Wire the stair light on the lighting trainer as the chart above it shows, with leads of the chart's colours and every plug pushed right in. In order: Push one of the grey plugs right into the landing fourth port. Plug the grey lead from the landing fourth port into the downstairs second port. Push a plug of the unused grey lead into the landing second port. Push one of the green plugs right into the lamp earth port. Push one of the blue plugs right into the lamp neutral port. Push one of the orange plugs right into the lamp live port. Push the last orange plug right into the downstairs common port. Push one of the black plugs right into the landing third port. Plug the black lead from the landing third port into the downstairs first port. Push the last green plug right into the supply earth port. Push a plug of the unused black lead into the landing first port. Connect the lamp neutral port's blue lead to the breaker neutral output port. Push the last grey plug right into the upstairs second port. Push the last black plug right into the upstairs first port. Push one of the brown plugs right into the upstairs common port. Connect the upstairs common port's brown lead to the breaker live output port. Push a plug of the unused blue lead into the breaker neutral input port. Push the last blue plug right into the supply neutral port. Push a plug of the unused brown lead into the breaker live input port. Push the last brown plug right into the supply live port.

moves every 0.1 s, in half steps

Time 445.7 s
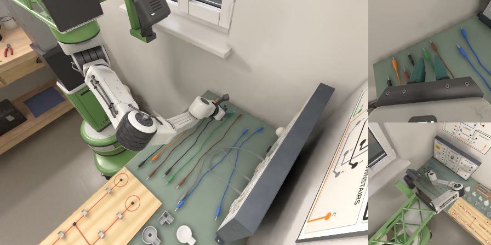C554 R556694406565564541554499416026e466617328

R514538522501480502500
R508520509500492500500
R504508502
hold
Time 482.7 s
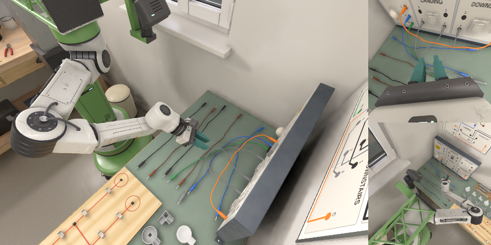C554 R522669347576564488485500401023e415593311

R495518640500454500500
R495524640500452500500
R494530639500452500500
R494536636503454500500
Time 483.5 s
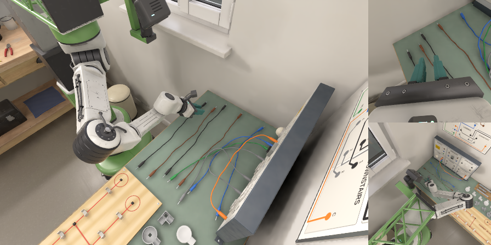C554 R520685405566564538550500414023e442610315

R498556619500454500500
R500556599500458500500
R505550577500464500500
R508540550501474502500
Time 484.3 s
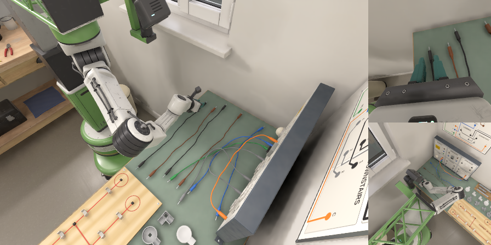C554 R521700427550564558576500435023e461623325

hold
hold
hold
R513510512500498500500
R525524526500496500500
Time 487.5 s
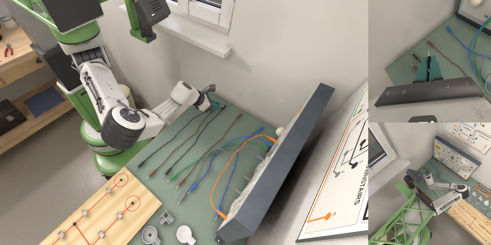C554 R542676399575564516521500402010e459605323

R566468374500568500500
R566480371500568500500
R566492371499568498500
R568502372499568498500
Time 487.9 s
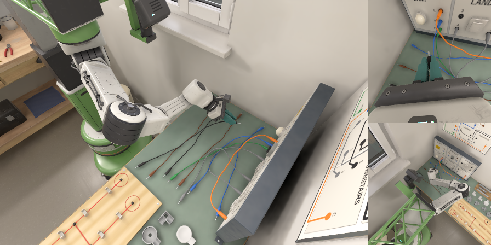C554 R556672371574564479472500404010e462602324

R570510381500562500500
R570512394500554500500
R563514416498538501500
R555512438498522501500e535512526
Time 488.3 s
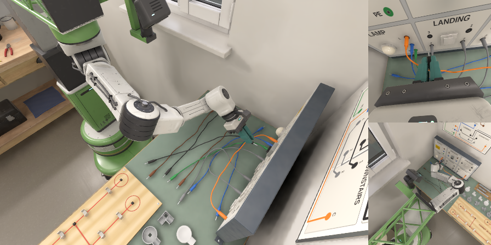C554 R570674349560565453438500421010e470606330

R540510461e521508516
R526508478499502498500e512508508
R512504493
R506500498
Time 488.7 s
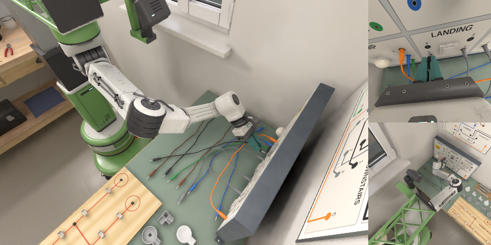C554 R576676343558564450435500424010e473607333

hold
hold
hold
hold
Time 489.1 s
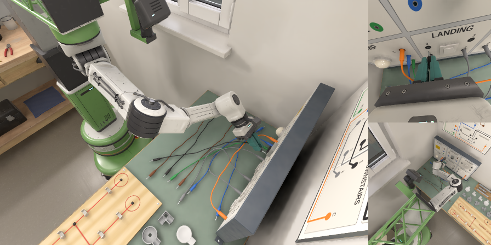C554 R576676343558564450435500424010e473607333

hold
R506500495
R512498490
R515498487
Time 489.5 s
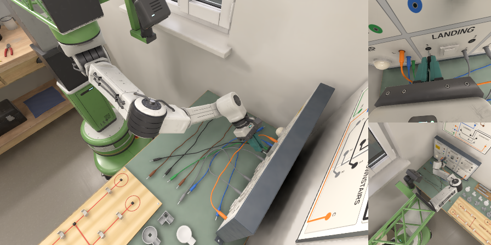C554 R578676342558564450435500424010e474608333

R514498486
R517500486
R520498483
R521498482
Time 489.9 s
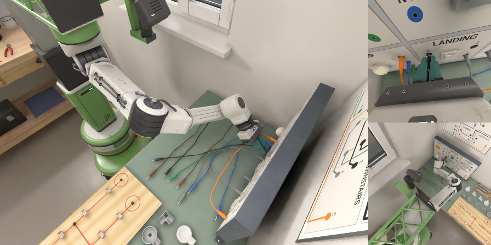C554 R581676339558564450435500424010e475608334

R521498482
R518498485
hold
R509498492499500496500
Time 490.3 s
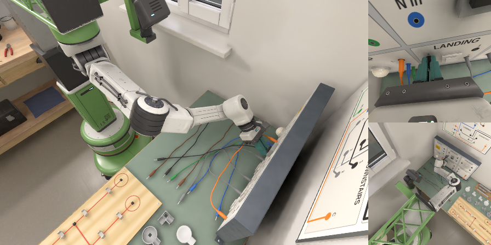C554 R582676338557565450435499424010e475608335

R503498497
R500498500
R498498501
hold
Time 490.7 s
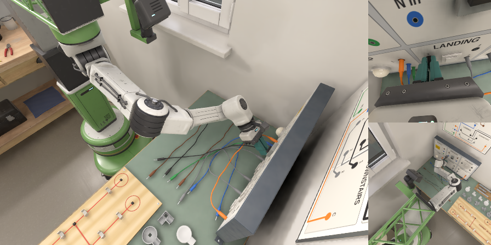C554 R582676338558565450435500424010e475609334

hold
R500498500500500500513
hold
hold
hold
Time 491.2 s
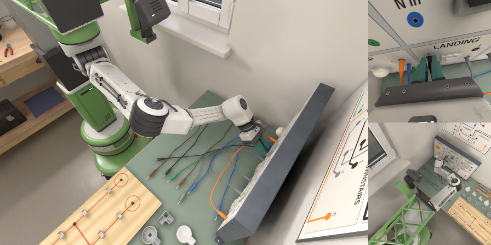C554 R582676338558565450435500424020e475609334

hold
hold
R495496504
R488488510
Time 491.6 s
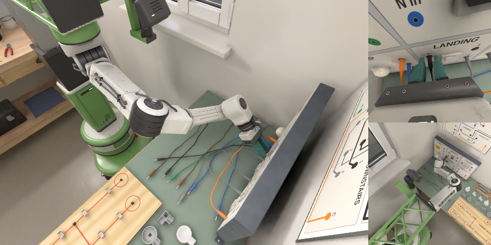C554 R582675339558565450435500424023e475609334

R473472520
R456458532e480460483
R437454537500502500500e475456482
R420460541500506500500e469458479
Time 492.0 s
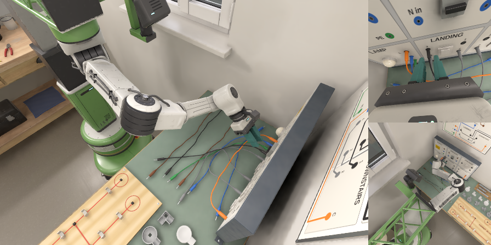C554 R571667345558564450434500425023e471601331

R406470537500516500500
R401466534500534500500
R398478531498550501500
R396480532498560501500e532494525
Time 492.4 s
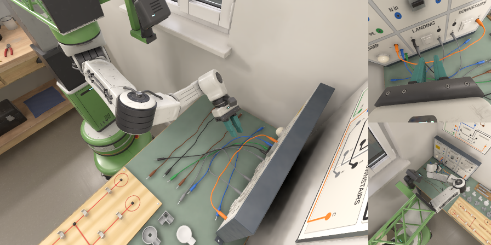C554 R553662352546564439420501440023e469597330

R395482531501566502500e539470537
R394482529501570502500e540446545
R390486528498570501500e538428554
R389490526498570501500e530424554
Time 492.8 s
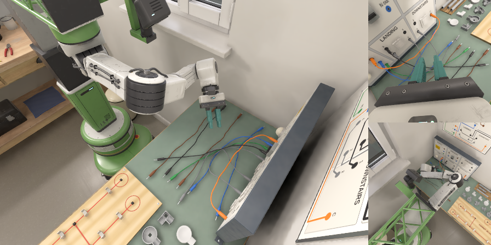C554 R527658358508564424401501490023e476588338

R389498520500570503500e519436544
R388510513501570502500e508464525
R392526505501570502500e501482510
R398544494501572502500e496494498
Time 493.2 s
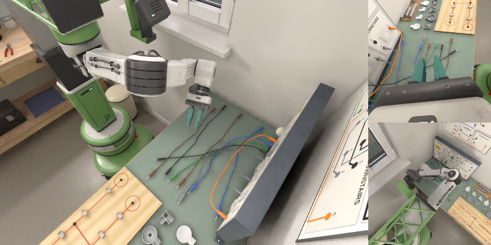C554 R505662360471564429408500538023e478578344

R412558480500572500500e490516482
R429572468500570500500e483542465
R442582462501568502500e478560456
R449586462501568502500e474568454
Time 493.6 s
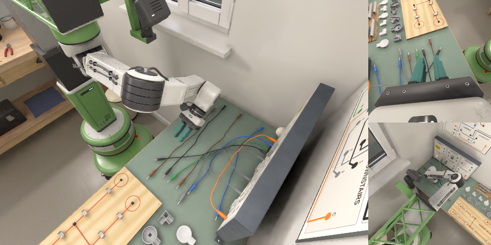C554 R490677353440564453438500579023e475586337

R453584463500568500500e467564455
R456582466500568500500e465562459
R461574475500562500500e455566456
R466562484500552500500
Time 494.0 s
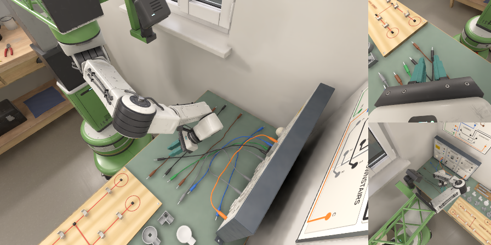C554 R482692348425564482476500597023e467600328

R475546492502536499500
R485528497500520497500
R492514499
R497504500500502500500
